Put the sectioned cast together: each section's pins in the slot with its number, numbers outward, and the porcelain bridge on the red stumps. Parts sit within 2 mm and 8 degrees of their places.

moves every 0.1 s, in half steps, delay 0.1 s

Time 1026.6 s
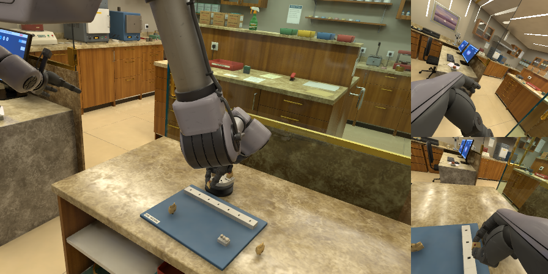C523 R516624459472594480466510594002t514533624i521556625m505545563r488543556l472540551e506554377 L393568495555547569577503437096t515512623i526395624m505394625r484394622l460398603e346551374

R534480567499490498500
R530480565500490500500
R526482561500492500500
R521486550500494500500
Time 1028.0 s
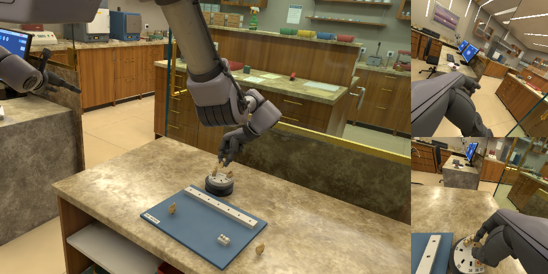C523 R527618480474594477457510590002t514533624i521556625m505545563r488543556l472540551e511546405 L393567495555547569577503437096t515512623i526395624m505394625r484394622l460398603e346551374

R511532474499504498500
R511526484499504498500
R509520495
R508510507
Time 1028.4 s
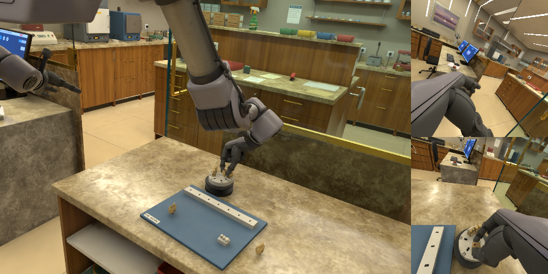C523 R529624475475594477460511591002t514533624i521556625m505545563r488543556l472540551e512547403 L393568494555547569577503437096t515512623i526395624m505394625r484394622l460398603e346551374

R505506506
R502506503
R502508499
R500508500
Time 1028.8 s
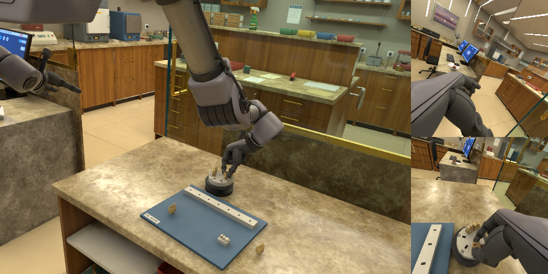C523 R530626476475594477460511591002t514533624i521556625m505545563r488543556l472540551e512546406 L393568495555547569577503437096t515512623i526395624m505394625r484394622l460398603e346551374

R500508500
R499508498
hold
hold
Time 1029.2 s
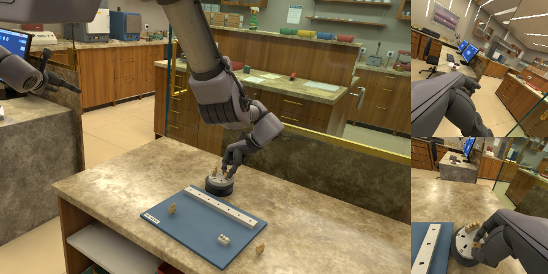C523 R530627476475594477460511591002t515532624i521555625m505545563r488543556l472540551e512545407 L393568495555547569577503437096t515512623i526395624m505394625r484394622l460398603e346551374

R498502497
R498498497
R498496497
R499492498t505517495i499487495
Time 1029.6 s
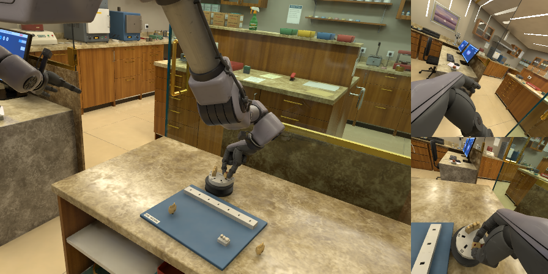C523 R530626476475594477460511591002t515533624i521555625m505545563r488543556l472540551e512545406 L393568495555547569577503437096t515512623i526395624m505394625r484394622l460398603e346551374

hold
hold
hold
hold
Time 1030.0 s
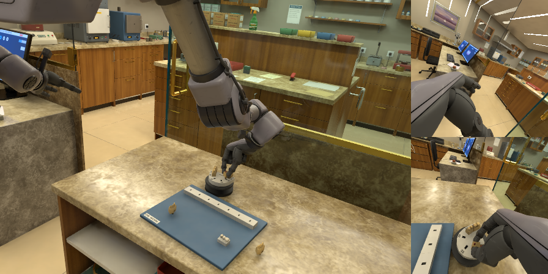C523 R530625476475594477460511591002t516534624i521556626m505545563r488543556l472540551e512546405 L393568495555547569577503437096t515512623i526395624m505394625r484394622l460398603e346551374

hold
R501500502498494497500
R501500502495490494500
R498500504495490494500
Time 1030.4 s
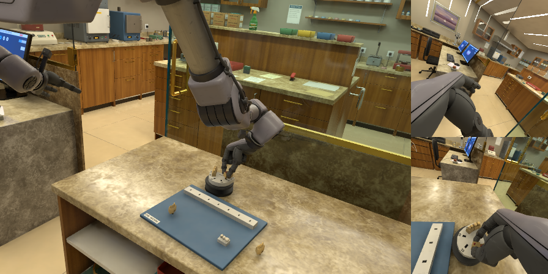C523 R530625476477594475458513590002t516534624i521557626m505545563r488543556l472540551e512546406 L393568494555547569577503437096t515512623i526395624m505394625r484394622l460398603e346551374

R498504501496492495500t503515495i499485494
R500506500496494498500
R500508500
R500506500
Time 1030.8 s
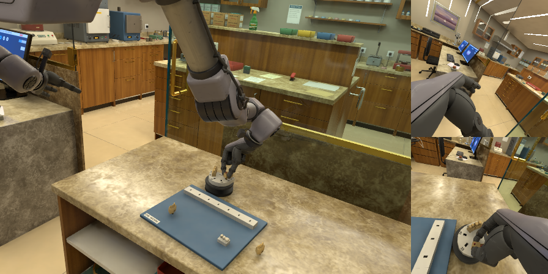C523 R530626476480594472454517587002t516534624i521556626m505545563r488543556l472540551e511544409 L393568495555547569577503437096t515512623i526395624m505394625r484394622l460398603e346551374

R499506498
hold
R500504500
hold
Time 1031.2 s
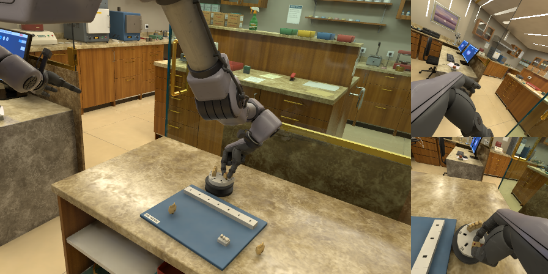C523 R530627476480594472454517587002t516534624i521557626m505545563r488543556l472540551e511544411 L393568495555547569577503437096t515512623i526395624m505394625r484394622l460398603e346551374

hold
hold
R500504497500504500500t503518494i499483493
R499508496500510500500t503519493i499481492
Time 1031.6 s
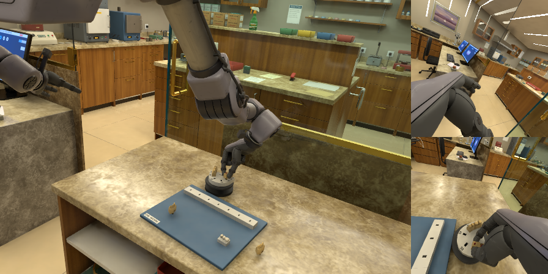C523 R530627476480594472454517587002t516534624i521557626m505545563r488543556l472540551e511544411 L393568495555547569577503437096t515512623i526395624m505394625r484394622l460398603e346551374

R500512493t503520492i499481491
R498516491502506499500
R500516493t504519493
R498518491t504521492i498479490
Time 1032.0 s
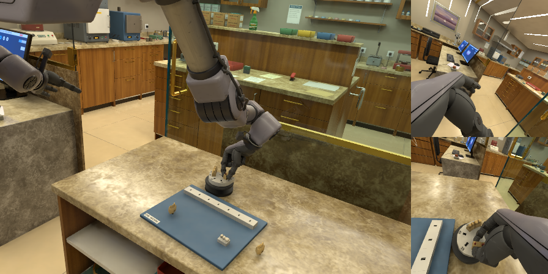C523 R530629476479594473459516590001t514535623i521556625m505545563r488543556l472540551e511545409 L393567495555547569577503437096t515512623i526395624m505394625r484394622l460398603e346551374

R498516491t505524490i498476488
R499518488t505526489i498476488
R499518488t504526489i498475487
R499518488i498475487
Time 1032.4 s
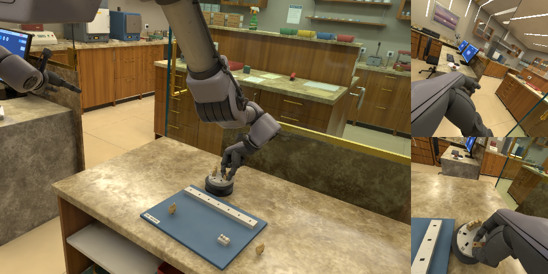C523 R530629476479594474459515590001t513534624i521555625m505545563r488543556l472540551e511545409 L393567495555547569577503437096t515512623i526395624m505394625r484394622l460398603e346551374

Rt505527489
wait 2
R501514489
R500510490t505526490i498478489
R502504493
R502500496
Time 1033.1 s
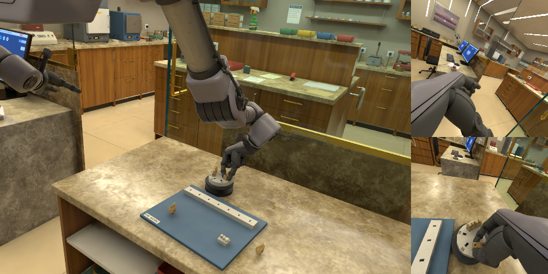C523 R530629476479594474459516590001t512533624i521554624m505545563r488543556l472540551e511545409 L393568495555547569577503437096t515512623i526395624m505394625r484394622l460398603e346551374

R503496500t506523491i498478489
R503496500t506521492i498479489
Rt506520493i498480490
R503496500t506519494i499481491
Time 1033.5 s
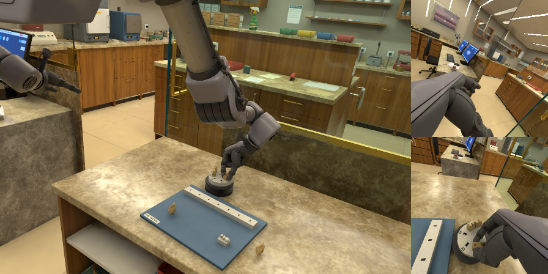C523 R530629476479594473459516590001t512534624i521555625m505545563r488543556l472540551e511545409 L393567495555547569577503437096t515512623i526395624m505394625r484394622l460398603e346551374

Rt506518494
hold
Rt505517494i498482492
Rt505516494i499483492
Rt504512496i499487494
Rt501504499i499495498
Rt500499500i500500499
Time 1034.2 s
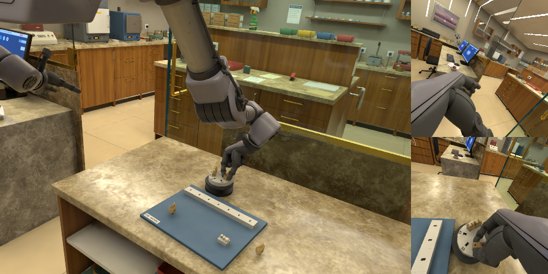C523 R530629476479594473459516590001t512534624i521556625m505545563r488543556l472540551e511545409 L393567495555547569577503437096t515512623i526395624m505394625r484394622l460398603e346551374

Ri500501500
Rt500499500
Rt500499500
Rt500497500i500502500
Rt501494500i501508500m500499503r500499503l500499502
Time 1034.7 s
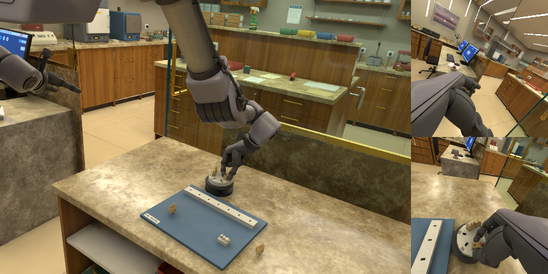C523 R530628476479594473459516590004t512532624i521558625m505545563r488543556l472540551e511545409 L393568495555547569577503437096t515512623i526395624m505394625r484394622l460398603e346551374

Rt502494501i501510500m500500506r500499505l500499504
Rt503497500i501507500m500500506r500499505l500499504
Rt502499500m500500506r500499506l500499505
Rm500500505r500499505l500499504
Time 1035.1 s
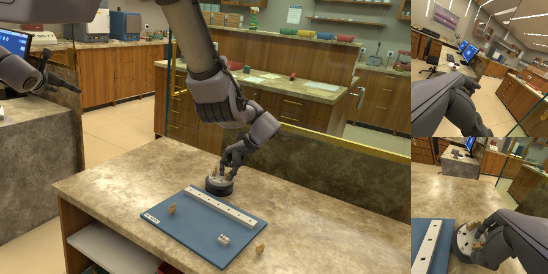C523 R530628476479594473459516590014t514526624i522567625m505544569r488541561l473539555e511545409 L393568495555547569577503437096t515512623i526395624m505394625r484394622l460398603e346551374

Rm500499504r500499504l500499504
Rm500500503l500499502
hold
R501492502
R501484502
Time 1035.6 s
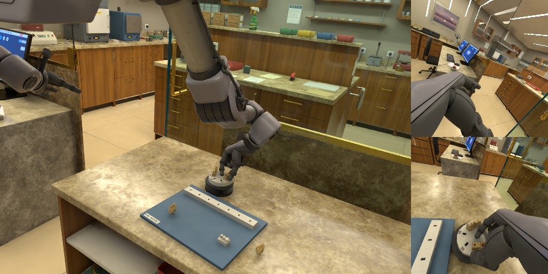C523 R530628476479594473459516590014t515526624i522567625m505544574r489540566l473538559e511545409 L393568495555547569577503437096t515512623i526395624m505394625r484394622l460398603e346551374

R499474496500498500500
R493470488498496501500
R478476471501494502500
R463486455501490502500
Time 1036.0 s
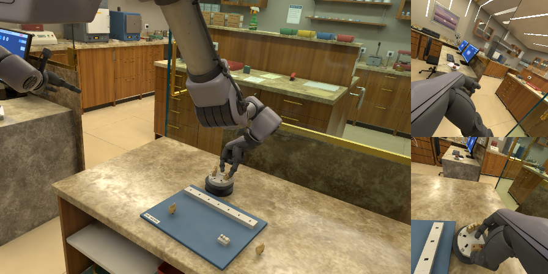C523 R530623475480594473458517589014t515526624i522567625m505544574r489540566l473538559e511547405 L393568495555547569577503437096t515512623i526395624m505394625r484394622l460398603e346551374

R446500436501486502500
R435508432502484503500
R426514426504484505500
R425516429501484504500
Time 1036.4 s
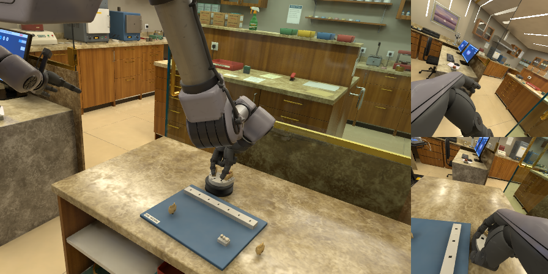C523 R520622464482594473450515585014t515526624i522567625m505544574r489540566l473538559e507553389 L393567495555547569577503437096t515512623i526395624m505394625r484394622l460398603e346551374

R425516432501484504500
R423514436502484506500
R427514438502486506500
R436514446502488506500
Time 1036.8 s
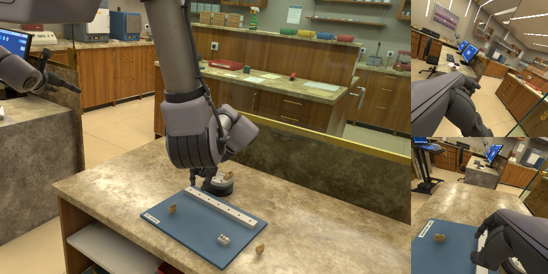C523 R504625450482594472440512579014t515526624i522567625m505544574r489540566l473538559e498557374 L393568495555547569577503437096t515512623i526395624m505394625r484394622l460398603e346551374

R454510460501490504500
R471504475
R486502488498496501500
hold
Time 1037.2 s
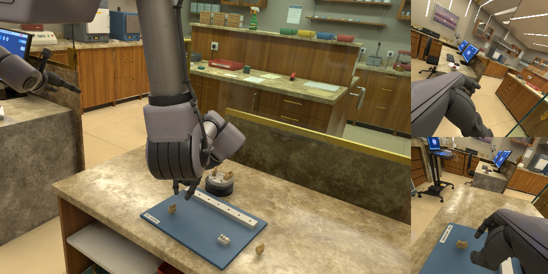C523 R494627441482594472435509575014t515526624i522567625m505544574r489540566l473538559e492558367 L393568495555547569577503437096t515512623i526395624m505394625r484394622l460398603e346551374

hold
hold
hold
R495504496
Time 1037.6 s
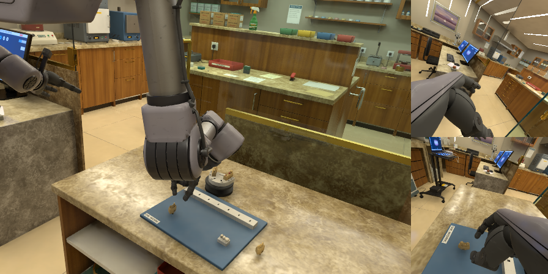C523 R493627441482594471434510574014t515526624i522567625m505544574r489540566l473538559e491558367 L393568495555547569577503437096t515512623i526395624m505394625r484394622l460398603e346551374

R490510493
R482520486
R479528483
R482532483
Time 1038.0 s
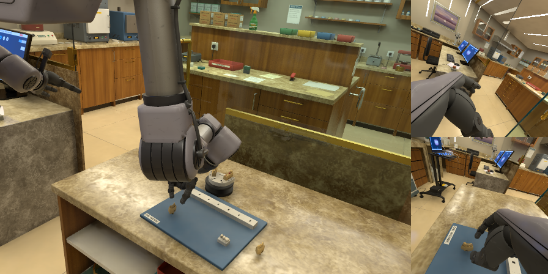C523 R490630439481594471434510574014t515526624i522567625m505544574r489540566l473538559e489558366 L393568495555547569577503437096t515512623i526395624m505394625r484394622l460398603e346551374

R487528490
R494520495
R499514498
R500506500
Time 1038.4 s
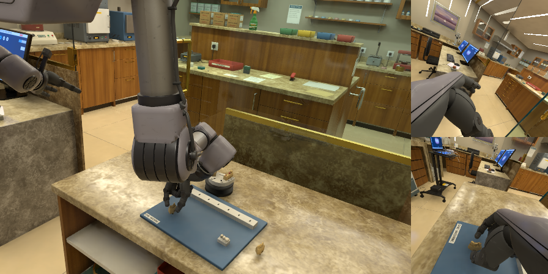C523 R488635437481594471434510574014t515526624i522567625m505544574r489540566l473538559e486558366 L393568495555547569577503437096t515512623i526395624m505394625r484394622l460398603e346551374

R500502500
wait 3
Rt501502500i500497500
Rt500506500i499494500
Rt500509500i499491500
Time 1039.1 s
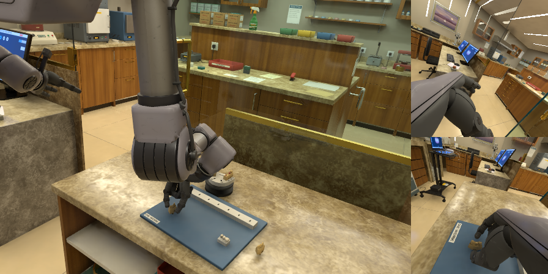C523 R488636437481594471434510574013t515527624i522567625m505544574r489540566l473538559e486558366 L393568495555547569577503437096t515512623i526395624m505394625r484394622l460398603e346551374

Rt500501500i500498500
Rt501505499i500494498m500500499r500500499l500500499
Rt500500501i500498500m500499500r500500501l500500501
Rt500503500i500497500
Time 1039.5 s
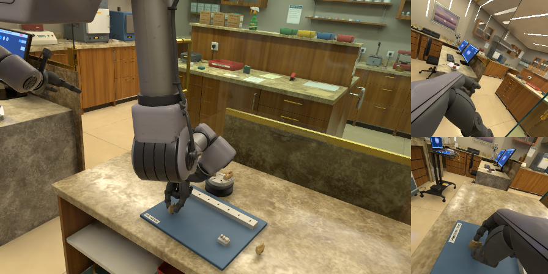C523 R488636437481594471434510574005t515532624i522560625m505544574r489540565l473538559e486558366 L393568495555547569577503437096t515512623i526395624m505394625r484394622l460398603e346551374

Rt500501500i500499500r500500501l500500501
Rt501507497i500494497m500500498r500500498l500500498
Rt501513495i499489495m500500497r500500497
Rt502513495i499488495m500500497r500500497l500500497
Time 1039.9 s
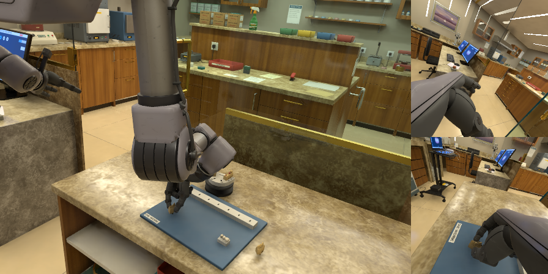C523 R488636437481594471434510574002t515533624i521558625m505543574r489540566l473538559e486558366 L393568495555547569577503437096t515512623i526395624m505394625r484394622l460398603e346551374

Rt502513496i499488496m500500497r500500497l500500498
Rm500500497r500500497l500500498
Ri499488495m500500497r500500497l500500498
R500498500i499487495m500500497r500500497l500500498
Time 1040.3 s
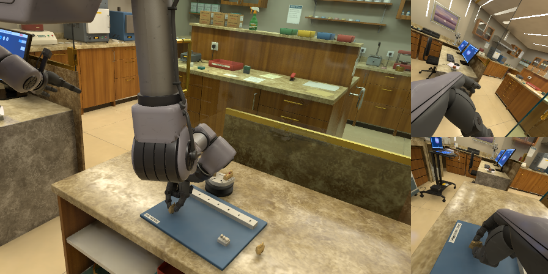C523 R488636437481594471434510574000t514535623i521557625m505543570r489540562l473538556e486558366 L393568495555547569577503437096t515512623i526395624m505394625r484394622l460398603e346551374

R500496500
R500488500t504513496i499488495m500500497r500501497l500501498
R501480502500502500500
R509474508500506500500m500500497r500501498l500501498
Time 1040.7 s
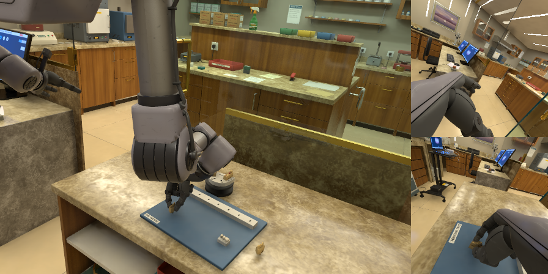C523 R488635437481594471434510574000t514535623i521557625m505543567r489540559l473538554e486558366 L393568495555547569577503437096t515512623i526395624m505394625r484394622l460398603e346551374

R518474517500514500500
R528474529500520500500m500501498r500501499l500501498
R536478538499526498500
R544478547499532498500
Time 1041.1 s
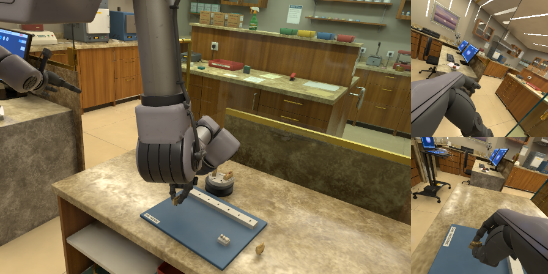C523 R490630439480594473439510579000t514535624i521557624m505543564r488541557l473539552e489558364 L393568495555547569577503437096t515512623i526395624m505394625r484394622l460398603e346551374

R548480549500534497500
R547482547500534497500
R548484546500534497500
R547482547502532499500
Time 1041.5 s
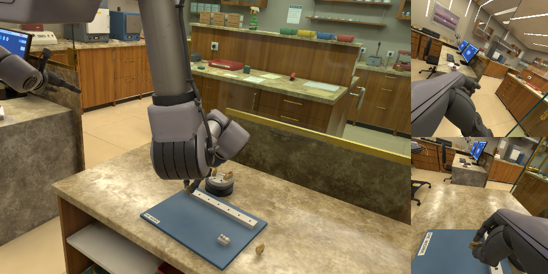C523 R500626450475594478461511591001t514535624i521557624m505544563r488542556l472540551e495557367 L393568495555547569577503437096t515512623i526395624m505394625r484394622l460398603e346551374

R548482546502532499500
R548484549500534500500
R547484547500534500500
R549484551503534500500
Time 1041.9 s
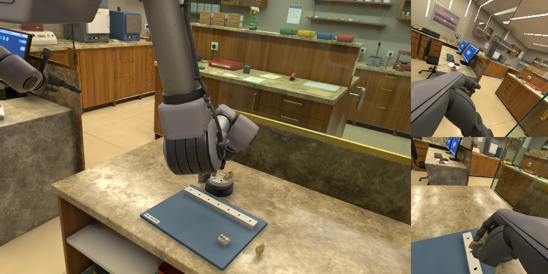C523 R510622460471594484483511598001t514535624i521557624m505544563r488542556l472540551e499556371 L393568495555547569577503437096t515512623i526395624m505394625r484394622l460398603e346551374

R549486551503532500500t505514495m500501500r500501499l500501500
R546488550503530500500
R541490550501530502500
R532492541500524500500
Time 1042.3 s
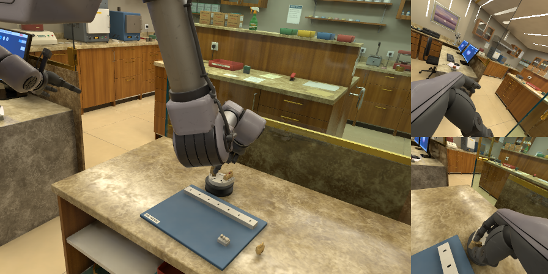C523 R520619470467594493506510599001t515535623i521557625m505545563r488543555l472540551e503555378 L393568495555547569577503437096t515512623i526395624m505394625r484394622l460398603e346551374

R520496530502516499500
R513498517502510499500
hold
hold
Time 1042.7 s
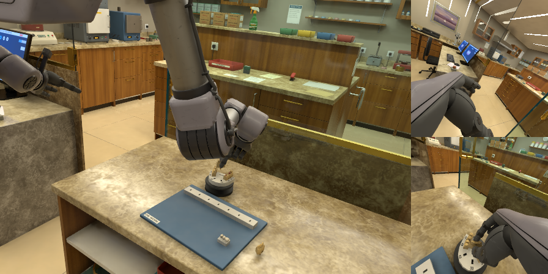C523 R525618477466594498519509598001t515535623i521557625m505545563r488543555l472540551e503555383 L393568495555547569577503437096t515512623i526395624m505394625r484394622l460398603e346551374

hold
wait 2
R498508491497498500500
R497518482493496498500
R495528474490496497500
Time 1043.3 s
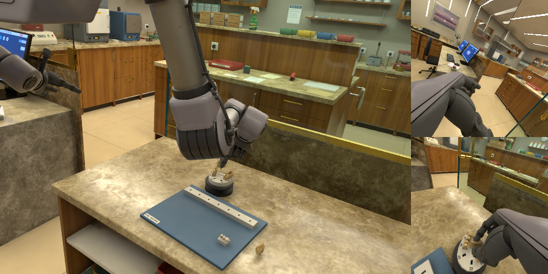C523 R525618477466594497519510598001t515535623i521557625m505545563r488543555l472540551e503555383 L393568495555547569577503437096t515512623i526395624m505394625r484394622l460398603e346551374

R496530472490496497500
R501526482
R506518495
R506510505
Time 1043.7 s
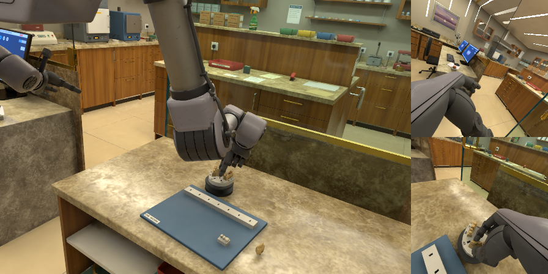C523 R525624472468594491517515597001t515535623i521557625m505545563r488543555l472540551e502555382 L393568495555547569577503437096t515512623i526395624m505394625r484394622l460398603e346551374

R508506507
R504508505
R501508502t503513496i499487495
R500506500
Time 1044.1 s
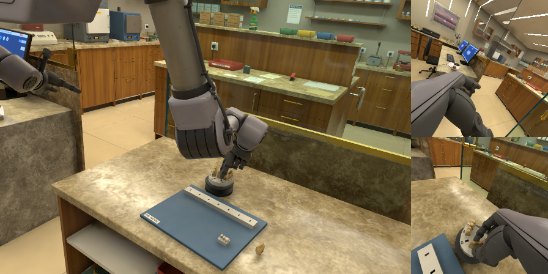C523 R526626472468594491517515597001t515535623i521557625m505545563r488543555l472540551e503555384 L393568495555547569577503437096t515512623i526395624m505394625r484394622l460398603e346551374

R500506500
R500506500
hold
hold
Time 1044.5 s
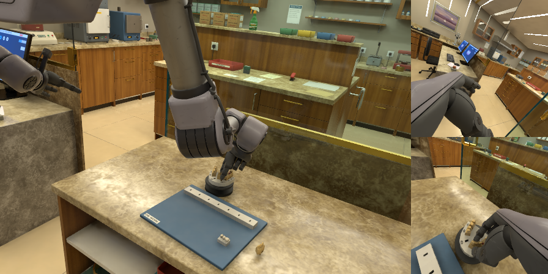C523 R526627473468594491517515597001t515534624i521557625m505545563r488543555l472540551e503555385 L393568495555547569577503437096t515512623i526395624m505394625r484394622l460398603e346551374

R500504497500506500500t504517494i499485493r500500501
R500506497500512500500t504525490i498478489
R499508496500514500500t504526489i498477488
R498510494500514500500t505527489i498477488
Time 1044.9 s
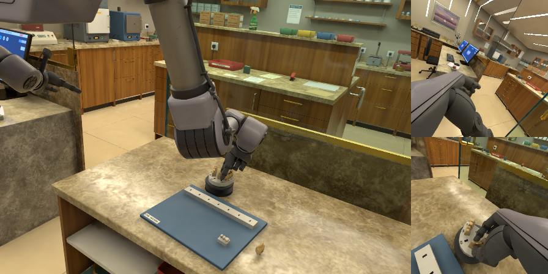C523 R526627473468594492521515597001t515535624i521556624m505545563r488543556l472540551e502555384 L393568495555547569577503437096t515512623i526395624m505394625r484394622l460398603e346551374

R498514494
R497516492
R497518492
R495520491497500500500
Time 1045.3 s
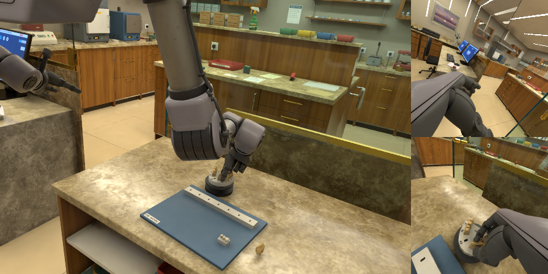C523 R526628472467594495526515595000t513535624i521555624m505545563r488543556l472540551e501555383 L393568495555547569577503437096t515512623i526395624m505394625r484394622l460398603e346551374

R495520491
R494520489
R496518488
hold
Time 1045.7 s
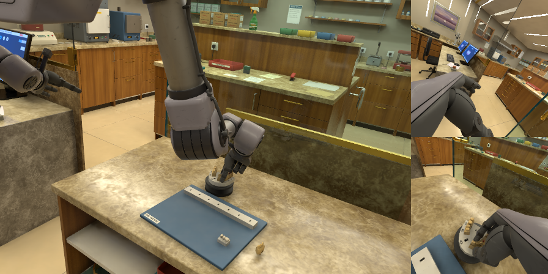C523 R526629473467594494526515595000t513535624i521556624m505545563r488543556l472540551e501556383 L393567495555547569577503437096t515512623i526395624m505394625r484394622l460398603e346551374

Rt508527489r500500499
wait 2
R497514490
R498510491
R498504494
R498500497
R499498498
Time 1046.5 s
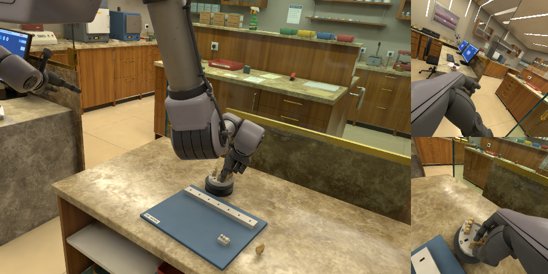C523 R526629473467594494526515595000t513535624i521556624m505545563r488543555l472540551e501556383 L393567495555547569577503437096t515512623i526395624m505394625r484394622l460398603e346551374

R500496500
hold
hold
hold
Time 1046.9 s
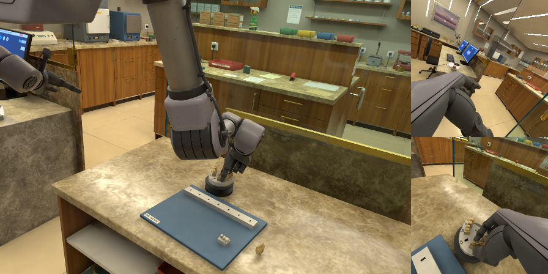C523 R526629472467594493526516595000t513536624i521556624m505545563r488543555l472540551e501556383 L393567495555547569577503437096t515512623i526395624m505394625r484394622l460398603e346551374

Rt505514495i499487495
Rt500501500i500499500
Rt500499500i500501500
hold
Rt501500499i500500499
Rt501499500i500501500
Rt501495500i501505500m500500501r500500501
Rt501492500i501509500m500499505r500498505l500498504
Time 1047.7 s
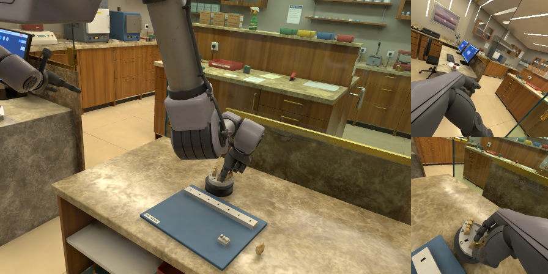C523 R526628473467594494526516595004t513533624i522559625m505545563r488543555l472540551e501555383 L393568495555547569577503437096t515512623i526395624m505394625r484394622l460398603e346551374

Ri500507500m500498507r500499505l501497506
Rt501497501i500503501m500498508r500499505
Rm500500506r500499505l500499504
Ri500500501r500499505l500500503
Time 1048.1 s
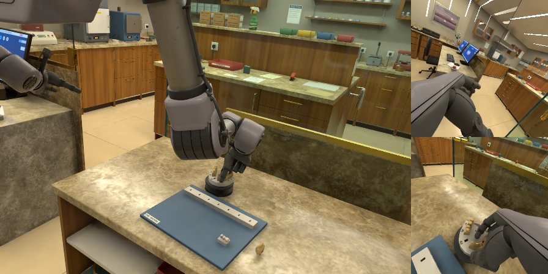C523 R526628473467594494526516595014t514526624i522567625m505543571r488542561l473537557e501555383 L393568495555547569577503437096t515512623i526395624m505394625r484394622l460398603e346551374

R500494500m500501502r500499504
R500486500
R502476496m500500501
R505466491502496499500
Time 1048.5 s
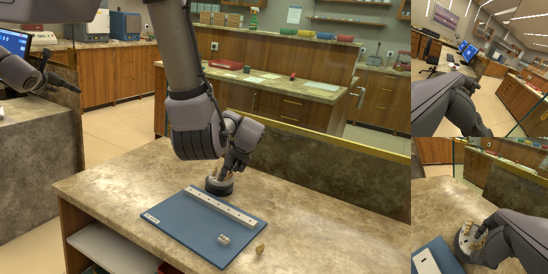C523 R526626472467594494526516595014t515526625i522567626m505544574r489540566l473538559e501555383 L393568495555547569577503437096t515512623i526395624m505394625r484394622l460398603e346551374

R512462476502488499500
R517466459502480496500
R519476443502472496500
R517484434502468496500
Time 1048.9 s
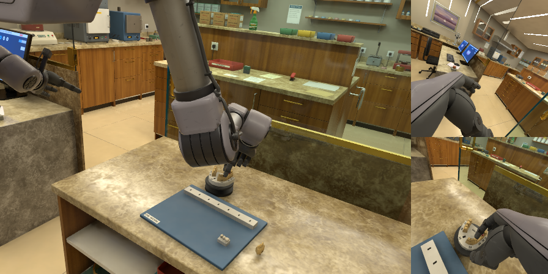C523 R529619466470595492517514597014t515526625i522567626m505544574r489540566l473538559e505554376 L393567495555547569577503437096t515512623i526395624m505394625r484394622l460398603e346551374

R520492431502466496500
R522498430500466497500
R524502429500466497500
R525504428499468498500
